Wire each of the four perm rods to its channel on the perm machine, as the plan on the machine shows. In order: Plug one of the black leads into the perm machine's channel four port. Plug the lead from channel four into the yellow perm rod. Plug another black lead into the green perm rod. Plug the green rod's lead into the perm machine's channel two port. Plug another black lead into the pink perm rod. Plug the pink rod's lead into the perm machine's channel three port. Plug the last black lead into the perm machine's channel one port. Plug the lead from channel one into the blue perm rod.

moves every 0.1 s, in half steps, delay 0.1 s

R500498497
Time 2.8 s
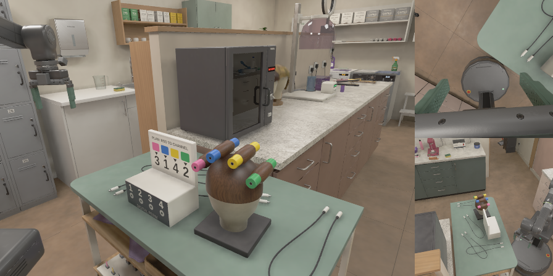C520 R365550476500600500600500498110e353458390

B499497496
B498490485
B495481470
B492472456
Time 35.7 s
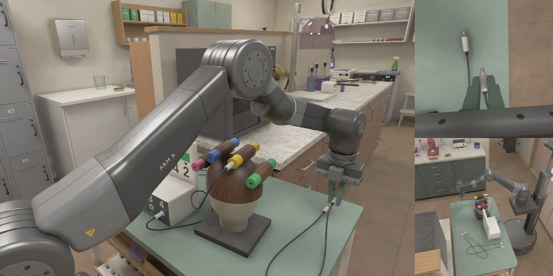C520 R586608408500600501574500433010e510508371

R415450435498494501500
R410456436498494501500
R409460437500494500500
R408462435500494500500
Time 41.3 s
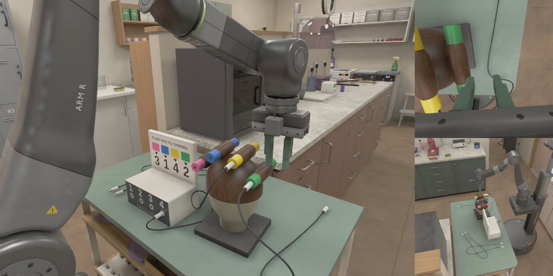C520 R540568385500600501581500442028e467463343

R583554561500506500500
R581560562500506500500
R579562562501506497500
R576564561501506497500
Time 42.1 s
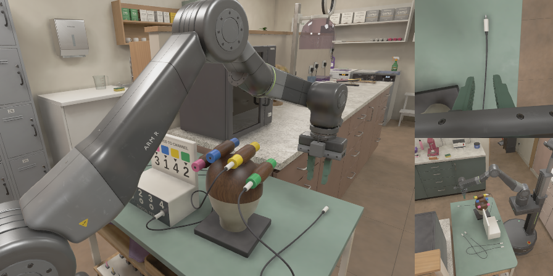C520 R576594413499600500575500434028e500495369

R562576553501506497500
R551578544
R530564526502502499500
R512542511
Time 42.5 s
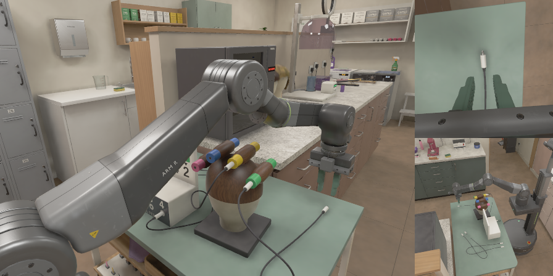C520 R589611423500600500573500432028e512520379

R502518503
hold
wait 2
R497498499
hold
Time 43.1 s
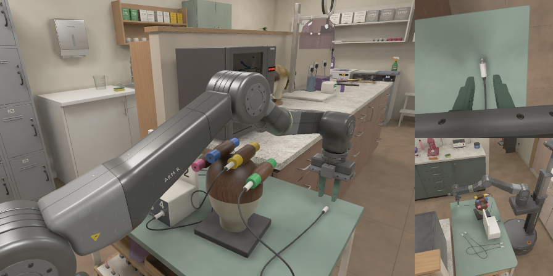C520 R590615424500600500573500431028e514525380

R496496500
hold
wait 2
R499512498
R499528498
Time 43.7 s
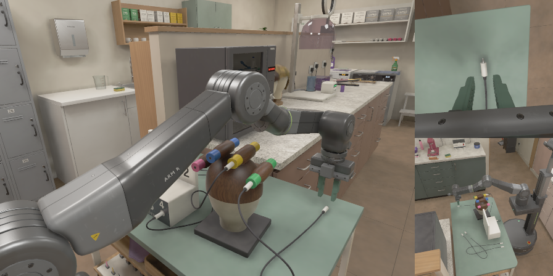C520 R589615424500600500573500431028e513525380

R497544499
R497550499
R497542499
R499526498
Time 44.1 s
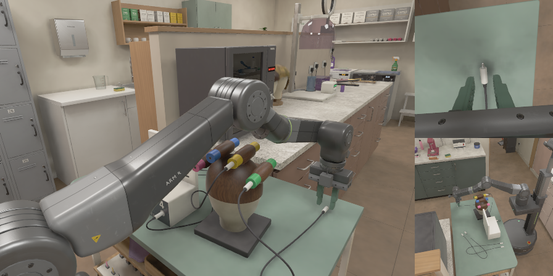C520 R589624424500600500573500431028e515530382

R499510498
hold
hold
R497498499500500500472
hold
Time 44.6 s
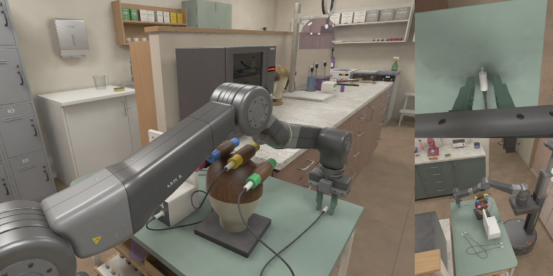C520 R590627424500600500573500431028e515532382

hold
hold
hold
hold
hold
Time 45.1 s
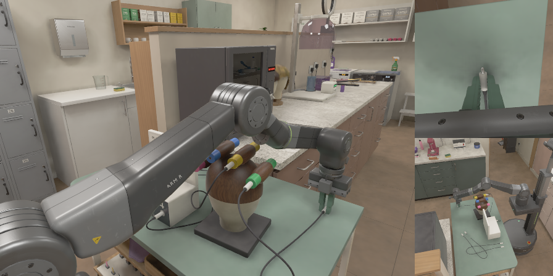C520 R589627424500600500573500431010e515532382

hold
R497482499
R495462496
R485436476
R471422454
R458424432
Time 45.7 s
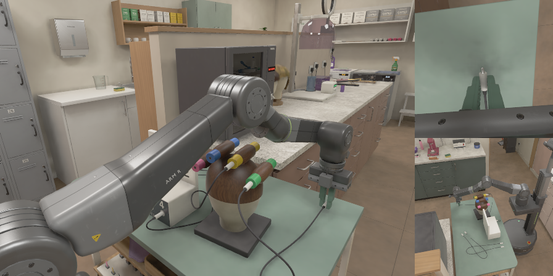C520 R588620422500600500573500431010e513525380

R449438419
R443444413
R441444414
R440444412
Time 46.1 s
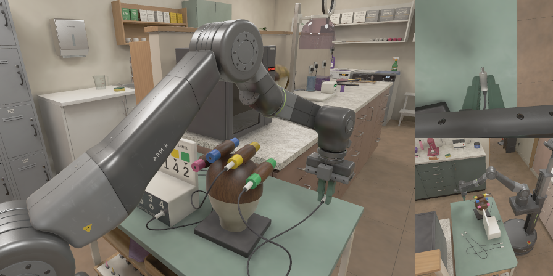C520 R578606406500600501573500431010e506501369

R439448413498498501500
R437450414
R435450415
R433452415500500500500
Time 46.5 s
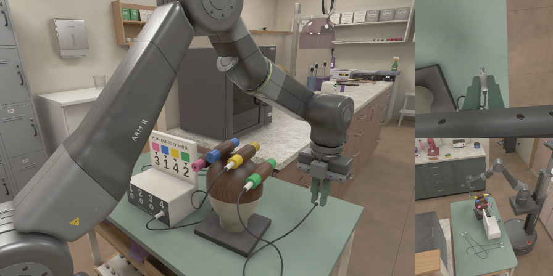C520 R565594387500600501573500432010e495483357

R429454417
R427456418
R424458420498498501500
R418462426
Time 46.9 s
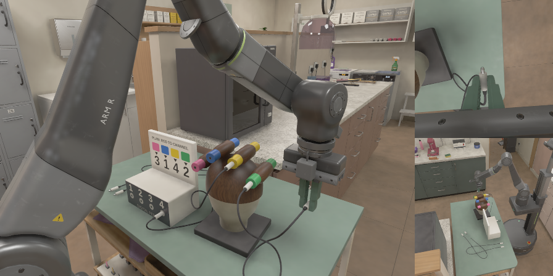C520 R552586371501600501573500432010e481469343

R409466434
R400474449
R391482465
R386492487500498500500
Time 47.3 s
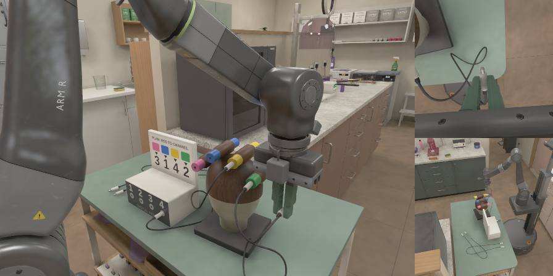C520 R531578354501600501574500433010e463460331

R384502504
R388514521
R392522535
R397528546
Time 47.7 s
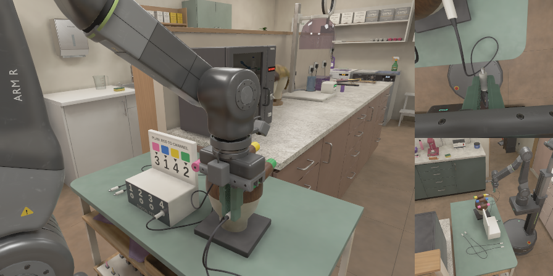C520 R506578354501600500575499433010e445456323

R400532551
R407538558501498502500
R411542565
R416546569
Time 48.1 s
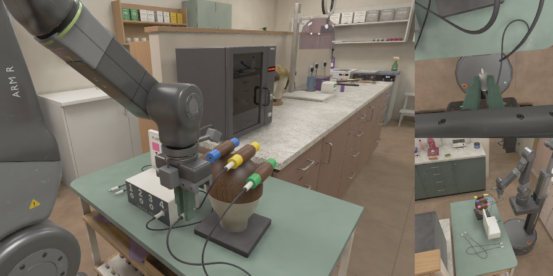C520 R484585365501600500575499434010e441456323

R420548571
R422550575
R424552578
R425550580
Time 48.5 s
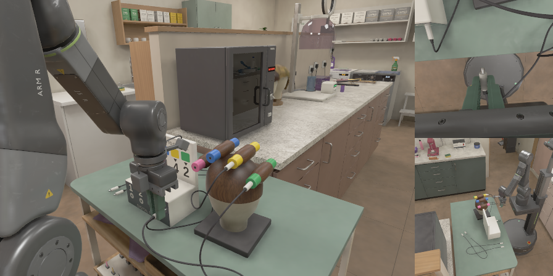C520 R466595379501600500575499434010e441458338

R427550579501498502500
R429548582
R428546585
R430544588
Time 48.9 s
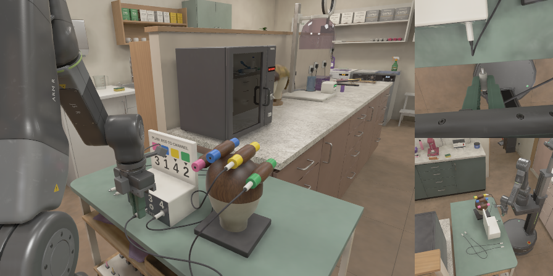C520 R452605394501600500576499435010e435464358

R437542591503500501500
R453538586
R472532576
R495522555
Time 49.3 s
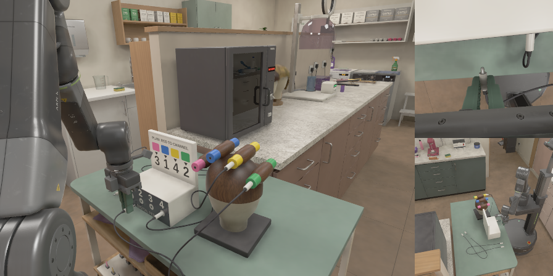C520 R437615415501600501576499435010e426474375

R510514534
R510506515
hold
R500498500
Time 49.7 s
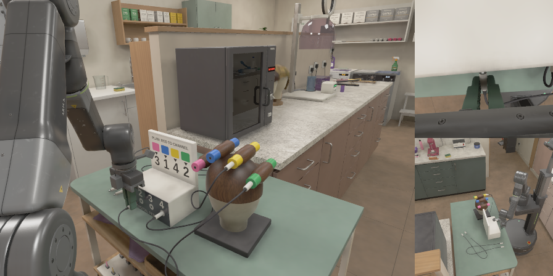C520 R437619424501600501576500435010e426478381

hold
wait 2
R502498496
hold
hold
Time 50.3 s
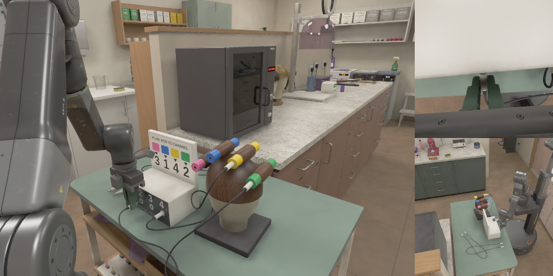C520 R437619424501600501576500435010e427478381

R502500499
hold
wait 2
R504498502
R509496506
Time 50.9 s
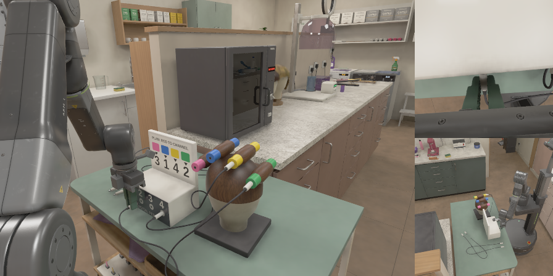C520 R438619424501600501576500435010e427478381

R511498510
R512498511
R516498514
R517498515
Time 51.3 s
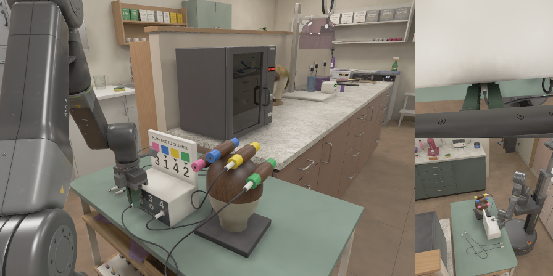C520 R439619426501600501576500435010e428479382

R516498518
R516498518
R513498513
R510498513
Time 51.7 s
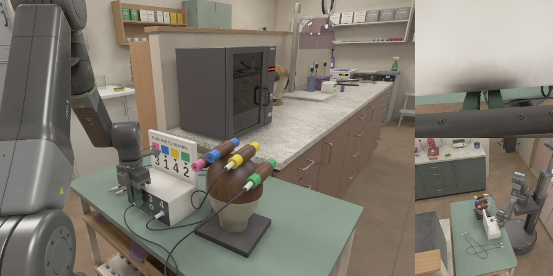C520 R441619427500600499576500435010e429480383

R505498504
R498498497
R497498495
hold
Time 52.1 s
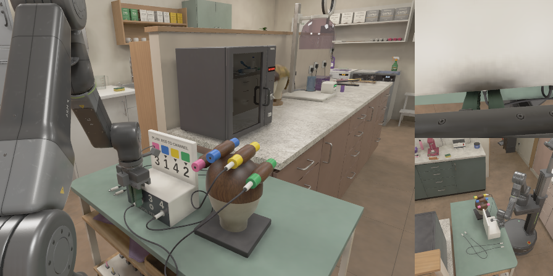C520 R441619427500600501576500435010e429479383

hold
R500498496500500500518
hold
hold
hold
